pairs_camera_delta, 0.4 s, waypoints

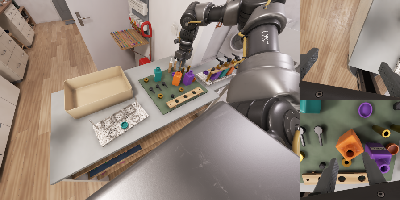R 200 -219 722, 0 61 79, 76 -52 40, 44. L -561 110 339, 0 60 80, 83 -45 34, 110. Base. Head -34 53. Camera 605, 0 -60 -80

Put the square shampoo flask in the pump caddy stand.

R: position x=+0 y=+27 z=+36 rotation rx=+0.5 ry=+0.3 rz=+0.4 | L: position x=+0 y=+0 z=+0 | base forward=+0 left=+0 turn_left=+0.0
